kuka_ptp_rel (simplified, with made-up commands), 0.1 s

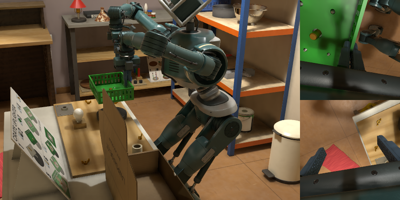R joints 145 66 -118 128 -60 96 -111, 310 -263 974, 0 0 -100, 20 98 0, 110. L joints 118 18 -100 113 -66 79 -1, 335 5 913, 0 -2 -100, -100 2 0, 4. Torso joints 253. Base. Camera 783 1568 1522, -31 -87 -39, -94 34 0

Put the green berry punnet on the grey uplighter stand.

L: PTP_REL {A1 -0.26, A2 -0.03, A3 -0.23, A4 0.16, A5 -0.37, A6 -0.27, A7 0.14}
L: GRIP(4.7)
